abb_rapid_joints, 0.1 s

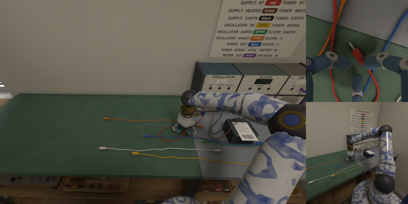R joints 51 41 71 109 127 -59 56, 524 -9 22, 15 -6 -99, -96 23 -16, 23, tips 0 -20 132, 17 10 132, -17 10 132. Torso joints 385. Base. Head 1 39. Camera 26 153 621, 78 2 -63, 2 -100 0
MoveAbsJ [50.7,41.0,70.5,108.8,126.6,-59.0,55.9], vmax, fine, tool0;
g_MoveTo 23.0;
Set_thumb [0.0,-19.6,132.4];
Set_index [16.8,9.9,132.5];
Set_middle [-16.6,10.0,132.3];
Set_torso [385.3];
Set_base [0.0,0.0,0.0];
Set_head [1.1,39.0];

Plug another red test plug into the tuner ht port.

MoveAbsJ [50.2,35.2,69.0,114.8,122.6,-52.2,67.1], vmax, fine, tool0;
g_MoveTo 19.6;
Set_thumb [0.0,-18.0,131.9];
Set_index [14.6,8.4,131.5];
Set_middle [-15.6,9.3,131.4];
Set_head [1.1,39.1];
